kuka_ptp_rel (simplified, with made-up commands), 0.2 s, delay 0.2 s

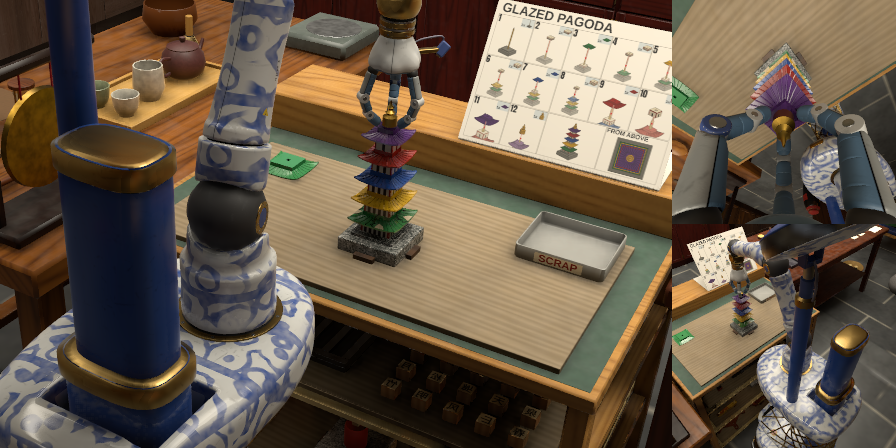R joints -13 18 -20 92 6 72 151, 508 -26 1073, -1 0 -100, -93 -36 1, 34, tips 0 -25 147, 22 12 146, -22 12 146. Torso joints 523. Base. Camera -944 -722 1777, 76 42 -50, 50 -87 4

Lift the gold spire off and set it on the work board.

GRIP(19.3)
SET_thumb({thumb_x 0.0, thumb_y 4.7, thumb_z 0.0})
SET_index({index_x -3.2, index_y -1.7, index_z 0.0})
SET_middle({middle_x 3.2, middle_y -1.7, middle_z 0.0})
